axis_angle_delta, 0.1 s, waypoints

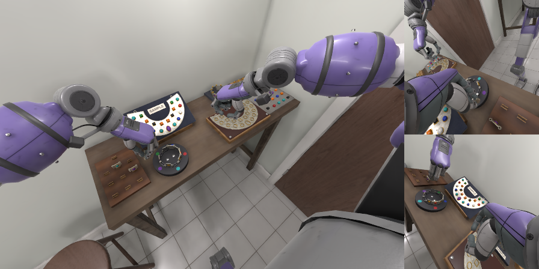R 420 -319 126, -1 0 -100, 90 44 -1, 4, tips 18 33 106, 18 61 108, 6 44 74, -10 40 66. L 462 -34 87, 5 11 -99, 40 91 12, 0, tips 15 -40 124, 24 -53 125, 6 -54 125, -10 -43 55. Base. Head -34 52. Camera 149 -42 507, 51 -34 -79, -56 -83 0

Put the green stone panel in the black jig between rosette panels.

right position: 0.0 0.0 0.0; rotation: 0.92 -0.39 0.01 0.1; thumb: 0.0 0.0 0.0; index: 0.0 0.0 0.0; middle: 0.0 0.0 0.0; ring: 0.0 0.0 0.0
left position: 1.2 -3.7 -1.0; rotation: 0.02 -0.03 -1.00 23.0; thumb: 0.1 -1.3 -0.4; index: -0.1 0.6 -0.2; middle: -0.1 0.6 -0.3; ring: 0.0 0.0 0.1
base: 0.0 0.0 0.0
head: 0.4 -0.5
